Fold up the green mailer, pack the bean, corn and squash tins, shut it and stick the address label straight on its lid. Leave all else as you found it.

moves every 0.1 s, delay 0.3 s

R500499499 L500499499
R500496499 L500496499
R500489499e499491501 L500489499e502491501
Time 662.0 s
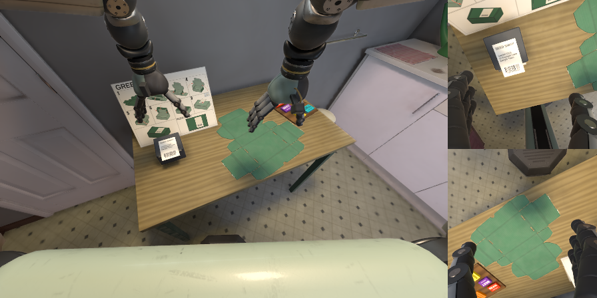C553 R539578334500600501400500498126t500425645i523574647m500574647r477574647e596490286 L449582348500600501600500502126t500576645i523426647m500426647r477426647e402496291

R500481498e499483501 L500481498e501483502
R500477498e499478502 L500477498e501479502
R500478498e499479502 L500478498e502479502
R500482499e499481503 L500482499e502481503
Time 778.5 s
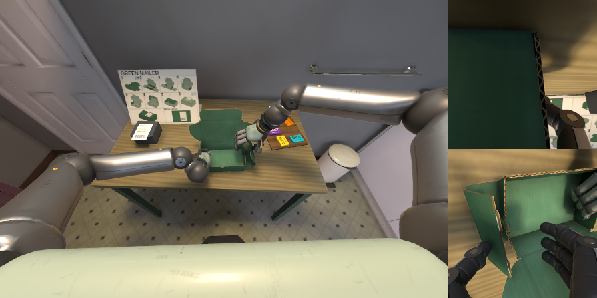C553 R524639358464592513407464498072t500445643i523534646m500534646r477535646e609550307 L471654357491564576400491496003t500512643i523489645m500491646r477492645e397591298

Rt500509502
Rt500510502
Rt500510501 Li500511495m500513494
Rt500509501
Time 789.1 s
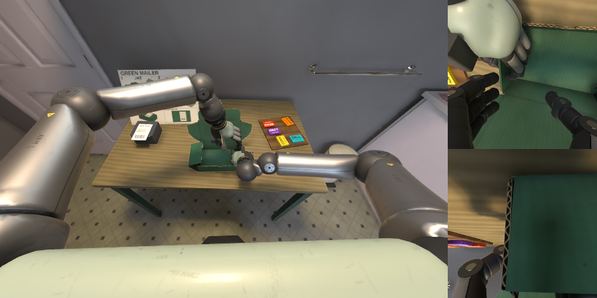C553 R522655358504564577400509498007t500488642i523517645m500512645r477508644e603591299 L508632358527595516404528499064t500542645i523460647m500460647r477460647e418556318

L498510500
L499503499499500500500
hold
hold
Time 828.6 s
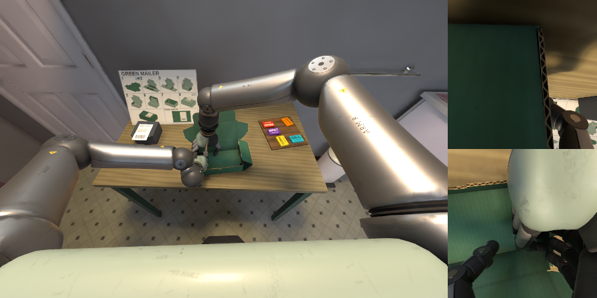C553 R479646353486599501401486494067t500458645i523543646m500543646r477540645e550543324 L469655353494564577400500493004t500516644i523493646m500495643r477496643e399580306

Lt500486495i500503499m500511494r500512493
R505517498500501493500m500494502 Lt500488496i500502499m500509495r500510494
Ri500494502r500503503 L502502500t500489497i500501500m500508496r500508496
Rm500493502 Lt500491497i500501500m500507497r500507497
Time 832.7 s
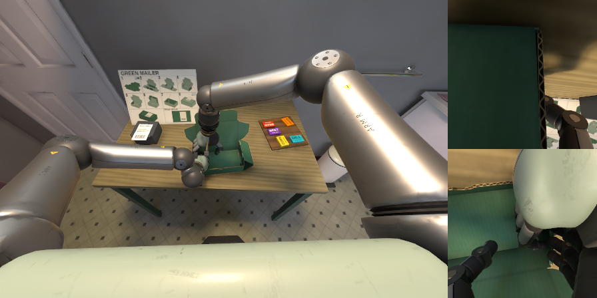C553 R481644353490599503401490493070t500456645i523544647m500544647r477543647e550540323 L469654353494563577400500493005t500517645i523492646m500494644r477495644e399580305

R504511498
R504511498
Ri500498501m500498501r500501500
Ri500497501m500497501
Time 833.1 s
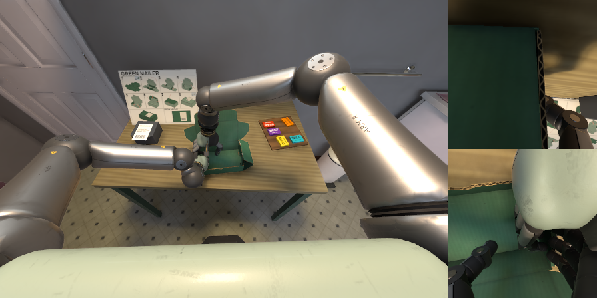C553 R481645353489599502401489493071t500456645i523544646m500544646r477542647e549541323 L469655353494563577400500493005t500517645i523492646m500494644r477495644e399580305

Rr500502500
Ri500496501 Lt500494498i500502499m500504499
Rm500496501 Lt500498499i500501499m500502499r500502499
Lt500501500i500499500m500499500r500499500
Ri500495501
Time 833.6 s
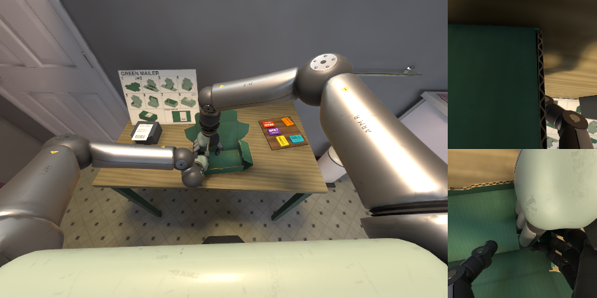C553 R481646353488599501401488493071t500456645i523545646m500545646r477542647e550541323 L469654353494563577400499493005t500517645i523492646m500494644r477495644e399580306

Rr500502499 Lt500501500i500499500m500499500r500499500
Rm500495501 Lt500501500i500499500m500499500r500499500
Rm500495502r500503500 Li500499500
Ri500495502r500503500 Li500499500
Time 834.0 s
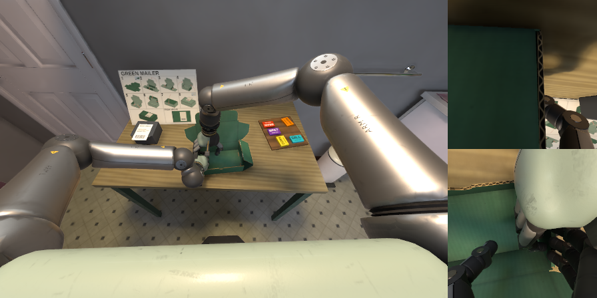C553 R481646353488599501401488493071t500456645i523544646m500544646r477542647e550541323 L469655353494564577400499493008t500518645i523491646m500492644r477493644e399580306

Li500499500
Lt500499500
Ri500495501 Lt500498500
Rr500500501 L500501500r500500499
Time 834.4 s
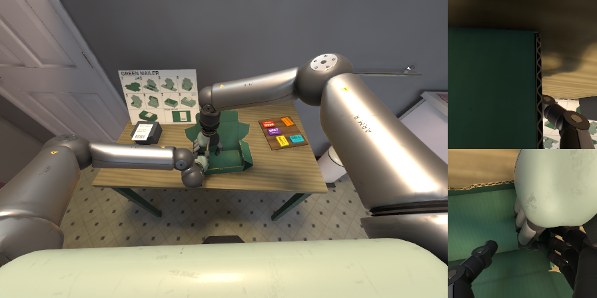C553 R481646353488599501401488493070t500456645i523543647m500543646r477542646e550541324 L469655353494564577400500493010t500519645i523490646m500491644r477492645e399580306

Rr500499501 Lm500500499
hold
hold
Rr500499500 Lt500501500i500497500m500498500r500499500
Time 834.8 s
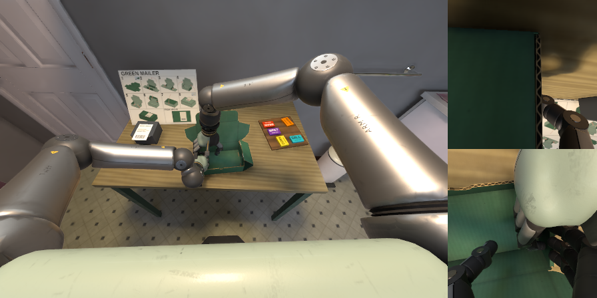C553 R481645353487599501401488493069t500456645i523543647m500543647r477545646e550541324 L469655353494564577400500493008t500518645i523490646m500491644r477492644e399580306

Lt500506500i500490500m500492501r500491501
Lt500509500i500483501m500488502r500483502
Li500482501m500488502r500486502
Ri500496500 Lt500505500i500484501
Rm500497501 Lt500502500i500488501m500495501r500497501
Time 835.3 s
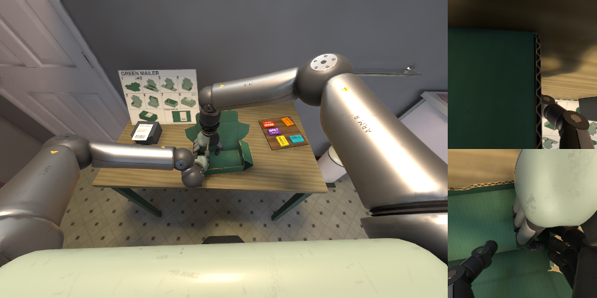C553 R481645353487599501401488493069t500456645i523543647m500543647r477543647e550541324 L469655353494564577400500493015t500520645i523486645m500487644r477488644e399580306

Li500491501
R503510498500500496500 L501499499
Rm500498501 Li500495501
Ri500497501 Li500498501
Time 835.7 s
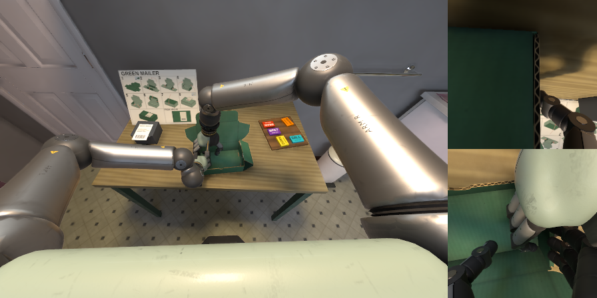C553 R481646354488599501401488493069t500456645i523542647m500542647r477543647e550541324 L469655353494564577400500493031t500526645i523473646m500477646r477476646e399580306

Li500501501
Li500502501
Ri500497500 Li500503501
Li500504501
Li500505500
Rm500498501 Li500506500
R503510498i500498501 Li500506499
L501499499500501498500t500503500i500502499m500496500r500496500
Rm500499501 L501496495500502494500t500507500i500497499m500492500r500493500
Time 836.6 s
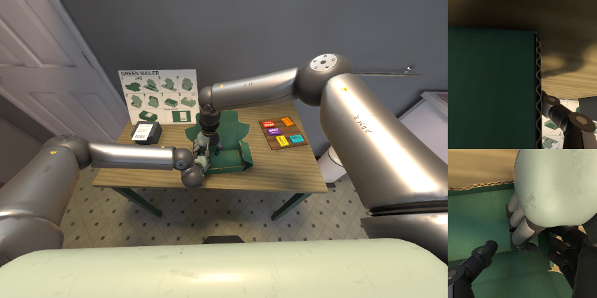C553 R481646353488599501401488493069t500456645i523543646m500543646r477544647e550542324 L469655353495564577400500493031t500526645i523472648m500477646r477476647e399580306

Rr500499500 L501491491499503490500t500510500i500490500m500490501r500490500
Rr500498499 L501487487499503489500t500512500i500487500m500488500r500489500
L502486485500504490500t500513500i500487500m500488500r500488500
L501487485500505492500t500513500i500487500m500488500r500488500
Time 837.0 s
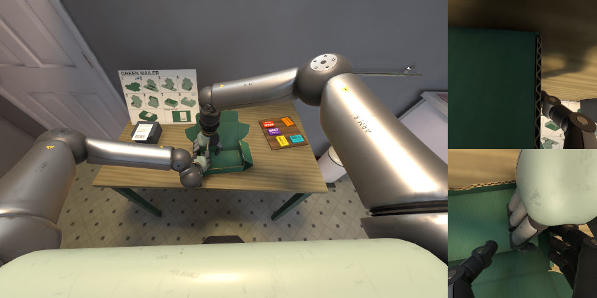C553 R481646353487599501401488493069t500456645i523543647m500543646r477544647e550542323 L470654351500564577400506495039t500529645i523473647m500472646r477472647e398568308

Rr500499500 L499487487501506494500t500513500i500488500m500488500r500487500e502459502
L498488487501506495500t500513500i500488500m500488500r500488500e484486491
L496490488501506496500t500513500i500488500m500488500r500488500e462517476
L493491491502505497500t500513500i500488500m500488500r500488500e462525472
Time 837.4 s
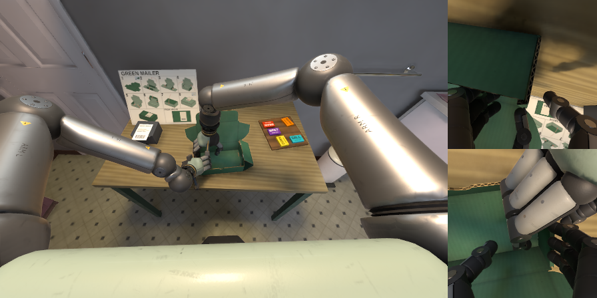C553 R481646353488599501401488493069t500456645i523543647m500543646r477543646e551542324 L470649346512564576402518500062t500541645i523460647m500460647r477460647e398553311

L492491492503505497500t500513500i500488500m500488500r500488500e471520476
Rr500499501 L495491491503506497500t500513500i500488500m500488500r500488500e477513478
L493493490497502494500t500513500i500488500m500488500r500488500e476497476
L489495488489497489500t500511500i500488499m500491500r500488499e473481474
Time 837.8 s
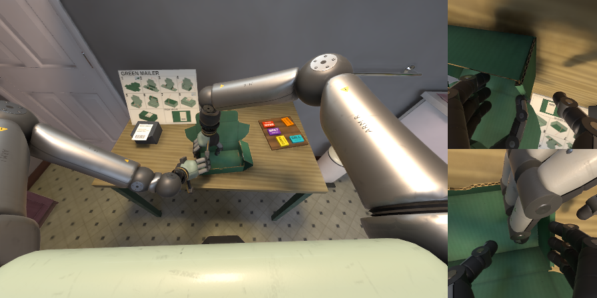C553 R481646353488599501401488493070t500456645i523543647m500543646r477543646e551542324 L469645341522562576403524509090t500554645i523446647m500446647r477446647e386554303

L485497487483494485500t500514498i500489498m500489498r500489498e469479465
L480498484479492482500t500513496i500489496m500488496r500489496e464488453
L476499483476491481500t500512495i500489495m500487495r500489495e464497445
L478499485475491480500t500513492i500488493m500487493r500488493e471503447
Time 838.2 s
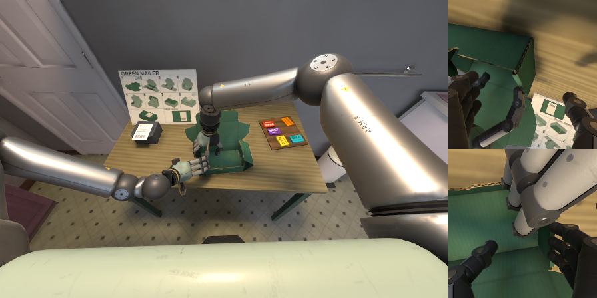C553 R481646353487599501401488493070t500456645i523543647m500543647r477543646e550541324 L464641335531564570407537507122t500570646i523429647m500431647r477429647e371551288

L482499490475491480500t500513491i500488492m500488492r500488492e480508456
Rr500500501 L487501498475491480500t500514489i500487491m500488491r500487491e490510472
L492503504475491480500t500510492e495506488
Ri500497500 L494504510475491480500
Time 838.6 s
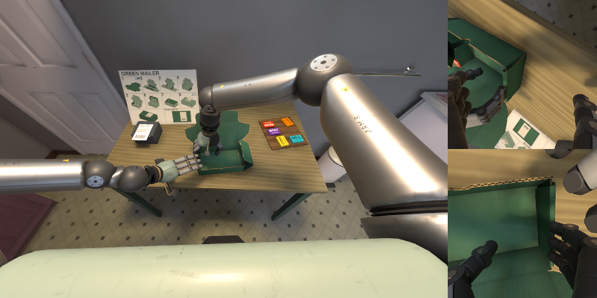C553 R481646354488599501401488493069t500456645i523543647m500543647r477543646e551542324 L456641329542574553420558483126t500582641i523418642m500418642r477419642e361552271

L495505514475491480500
L495508516476491479500
L496509518477491479500
L496510518476492479500
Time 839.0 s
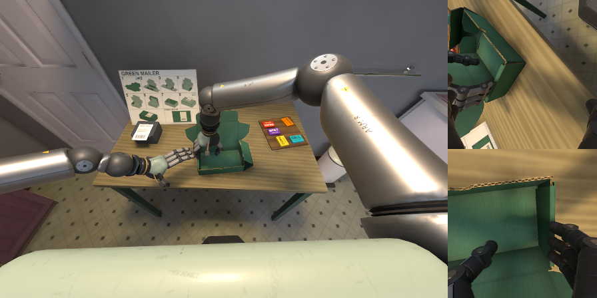C553 R481646354488599501401488493069t500456645i523543647m500543647r477543647e551542324 L452642330559574532444566450126t500594632i523406634m500407634r477407634e358555263

L497510517476492480500
L500511517476491480500
L503513516476491479500
L509514515476491479500
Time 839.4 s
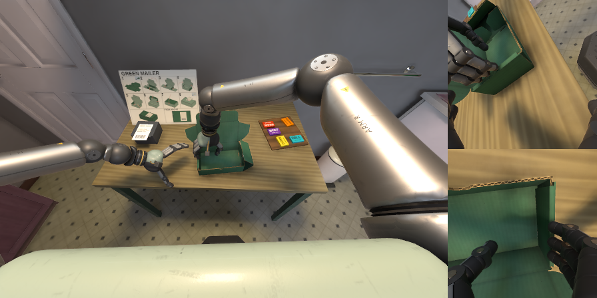C553 R481646354487599502401488493069t500456645i523543646m500543646r477543647e551542324 L450646337577561515472555421126t500595631i523406633m500407634r477407634e361558270

Ri500498501m500500501 L513514514476491480500
L516512511478491482500
L515509506483492485500
L515505503490495491500
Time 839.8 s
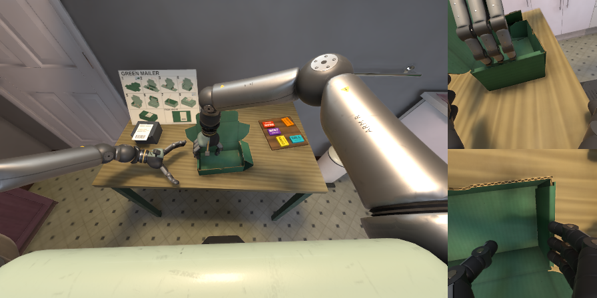C553 R481646353487599502401488493069t500456645i523543646m500543646r477543647e551542324 L451650344592539507496527404126t500595631i523406633m500407634r477407634e367570278

L515503502
L513501502
L510500501
L505500500
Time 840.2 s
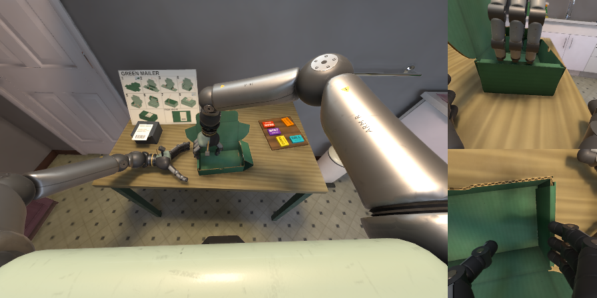C553 R481646353487599501401488493069t500456645i523543647m500543647r477543647e551542324 L458654348598520509509500400126t500595631i523406633m500407634r477407634e373584279

hold
hold
hold
hold
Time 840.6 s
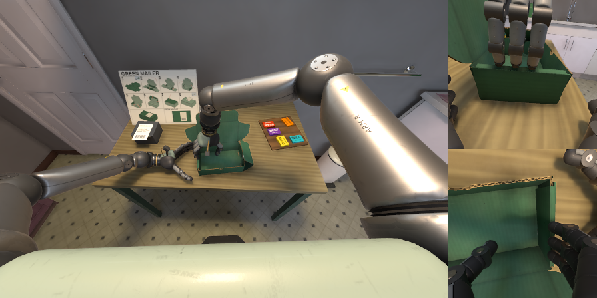C553 R481646353487599501401488493070t500456645i523543647m500543647r477543647e551542324 L462655348598520509509500400126t500595631i523406633m500407634r477407634e375585280

Rr500499500
hold
L500500501
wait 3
Ri500497500 L506499500t500497503i500504503m500504503r500504503
L510499501t500494505i500507505m500508505r500508505e504499507
L514499502t500491508i500511508m500511508r500511508e505499508
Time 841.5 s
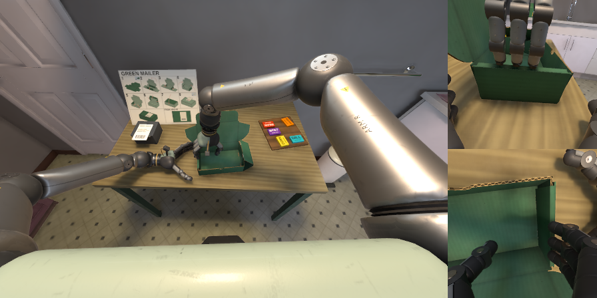C553 R481646353488599501401488493070t500456645i523543647m500543647r477543647e551542324 L461655348597520509509500400126t500595631i523406633m500407634r477407634e375585280

L515499502t500489508i500510507m500512508r500511508e505502506
L513500501t500487508i500511507m500511507r500511507e505503504
L509499501500500501500i500506504m500506504r500505503e504502503
L505499500t500493504i500501500m500504502r500506503e502501502
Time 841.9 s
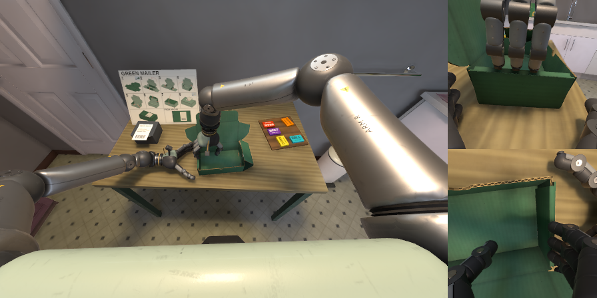C553 R481646353487599501401488493069t500456645i523543646m500543646r477543646e551542324 L466654349598520509509500400126t500590636i523413639m500414639r477414639e376585283

Rm500500501 Lm500499499r500505502
Ri500498501 Lt500493503i500509504m500506502
Lt500481507i500516507m500513505r500510504
Lt500471508i500521508m500519507r500515505
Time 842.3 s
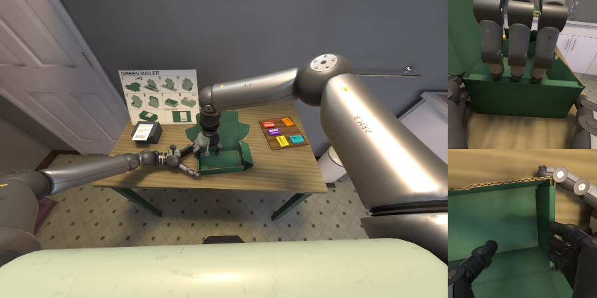C553 R481646353488599501401488493069t500456645i523543646m500543646r477543646e551542324 L468655350597521509510500400126t500581642i523417642m500421644r477421644e377586283

Rm500500501
Lt500473507i500516506m500517506r500518506
Rr500500501 Lt500480506i500511505m500513505r500513505
Lt500486505i500508504m500510504r500510504
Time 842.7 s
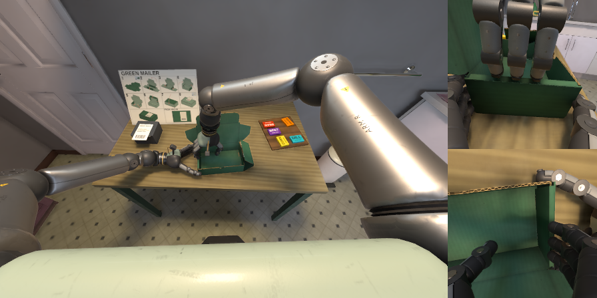C553 R481646353488599501401488493070t500456645i523543646m500543647r477543646e551542324 L468654349597521509510500400126t500575644i523425645m500425645r477426646e377585283

Lt500490504i500506503m500507503r500507503
Lt500492503i500505502m500506502r500506502
Lt500494502i500504501m500505502r500505502
Ri500498501m500499501 L504500499t500496502i500503501m500504502r500504502
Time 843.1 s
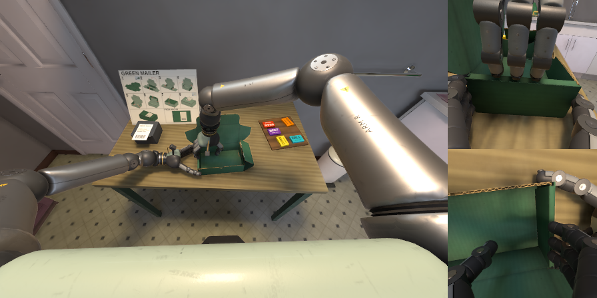C553 R481646353488599501401488493070t500456645i523543646m500543647r477543647e551542324 L468654350597521509510500400126t500576644i523424646m500425646r477426646e377585283

L504500499t500498501i500502501r500503501
R503508498501500496500 Lt500499501i500501501m500503502
R503506498 Lt500497501i500502501r500504501
R503504498m500499500
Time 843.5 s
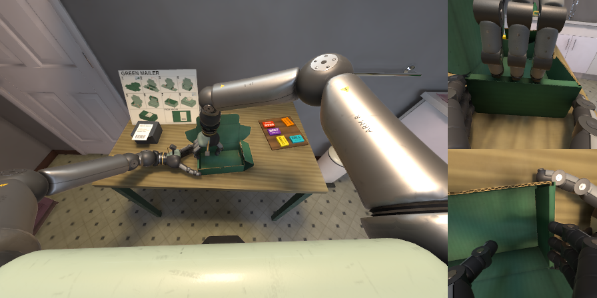C553 R481646353488599501401488493070t500456645i523543646m500544647r477543647e551542324 L468654350597521510510500400126t500578644i523423645m500424646r477425646e377585283

R503503498502501497500i500498501 Lt500497501
R504502498m500498500
R506502498r500500499e494497499 Lt500496502m500505501
R506505499 Lt500495503
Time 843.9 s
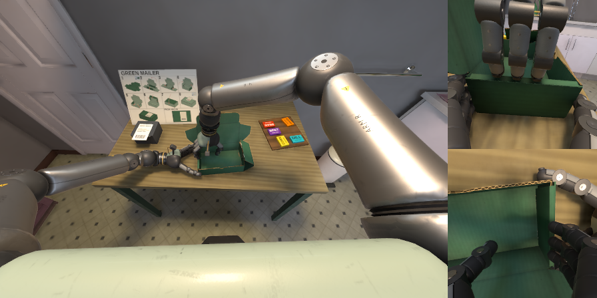C553 R481645353489599502401489493070t500456645i523543647m500544647r477543647e551541323 L469654349597521510510500400126t500579643i523422645m500424646r477426646e377585283

R505507499 Li500504502
R505509498 Lr500504502
R504511498 Lt500494502m500504502
R504511498i500495500m500497499
